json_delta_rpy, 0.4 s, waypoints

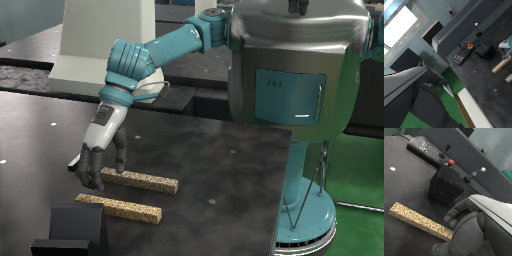R 763 -289 65, 1 1 -100, 97 -23 0, 48, tips 15 15 125, 21 78 125, 4 78 125. L 567 15 372, 0 0 -100, -100 0 0, 96, tips 15 12 123, 21 -106 124, 4 -106 125. Camera 1316 48 497, -85 -26 -46, -29 96 0

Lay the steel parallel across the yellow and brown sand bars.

{"right": {"position": {"x": -44.1, "y": -47.6, "z": 15.6}, "rotation": {"roll": 0.4, "pitch": 0.2, "yaw": -26.1}, "thumb": {"thumb_x": -0.1, "thumb_y": 0.3, "thumb_z": 0.0}, "index": {"index_x": 0.0, "index_y": -0.2, "index_z": 0.0}, "middle": {"middle_x": 0.2, "middle_y": -0.2, "middle_z": 0.1}}, "left": {"position": {"x": 0.2, "y": -0.1, "z": -0.1}}}
